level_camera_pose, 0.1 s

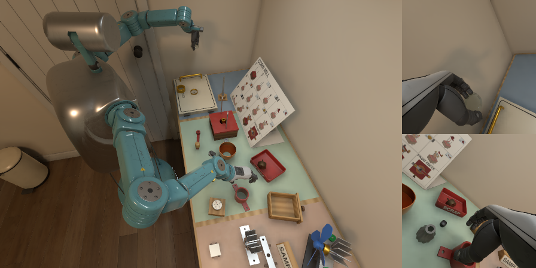R 147 793 322, 11 99 1, 99 -11 9, 61, tips 15 9 124, 21 85 126, 4 85 125. L -56 597 1076, 0 100 0, -24 0 -97, 42, tips 15 -18 125, 21 -74 126, 4 -75 125. Base. Camera 1666, -3 81 59, 100 4 0
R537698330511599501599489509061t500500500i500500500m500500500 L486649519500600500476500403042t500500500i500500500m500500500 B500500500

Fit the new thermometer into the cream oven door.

R525698322505600501599494510061 L486649519500600500476500403028t500489498i500507499m500504499
